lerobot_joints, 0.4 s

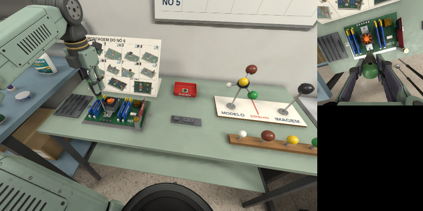R joints -89 112 76 91 67 103 9, 616 319 205, 0 0 -100, -27 -96 0, 31. Torso joints 598. Base. Head 9 46. Camera 236 12 529, 69 10 -72, 15 -99 0
{"j1.pos": -88.8, "j2.pos": 112.0, "j3.pos": 76.2, "j4.pos": 90.7, "j5.pos": 67.3, "j6.pos": 102.7, "j7.pos": 8.8, "grip.pos": 26, "t1.pos": 598.2, "forward.pos": 0.0, "left.pos": 0.0, "turn_left.pos": 0.0, "pan.pos": 8.7, "tilt.pos": 45.8}

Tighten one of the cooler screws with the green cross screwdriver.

{"j1.pos": -88.4, "j2.pos": 112.1, "j3.pos": 76.3, "j4.pos": 90.8, "j5.pos": 67.3, "j6.pos": 102.7, "j7.pos": -47.7, "grip.pos": 18, "t1.pos": 598.1, "forward.pos": 0.0, "left.pos": 0.2, "turn_left.pos": 0.0, "pan.pos": 8.6, "tilt.pos": 45.8}
